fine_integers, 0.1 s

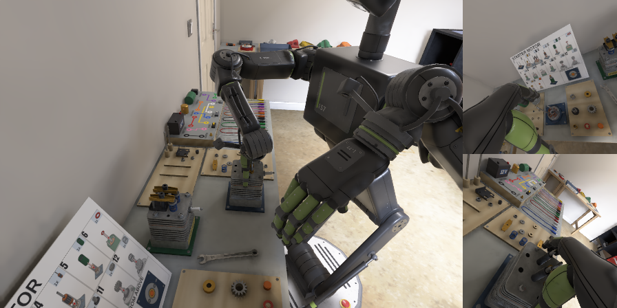R 336 -64 110, 0 -10 -100, -40 -91 9, 96, tips 15 -20 119, 21 114 119, 4 115 121, -13 115 117, -28 112 97. L 405 345 339, 0 0 -100, -100 0 0, 96, tips 15 12 123, 21 -106 124, 4 -106 125, -13 -107 122, -28 -104 102. Base. Camera 629 574 652, -29 -77 -56, -94 34 2
33602,-6402,10982,29791,-6255,274,9600,1532,-2004,11884,2099,11377,11947,412,11463,12082,-1255,11497,11709,-2828,11202,9683,40495,34453,33876,22198,-22184,3,9600,1500,1197,12309,2112,-10565,12424,398,-10618,12530,-1256,-10691,12154,-2816,-10436,10223,0,0,0

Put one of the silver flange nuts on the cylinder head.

33662,-6392,11793,29790,-6254,272,9600,1508,-2015,11876,2083,11386,11947,420,11455,12082,-1248,11491,11709,-2816,11182,9668,40477,34453,33885,22196,-22182,0,9600,1500,1196,12309,2112,-10565,12424,398,-10618,12530,-1256,-10691,12154,-2816,-10435,10223,-3,-5,-2
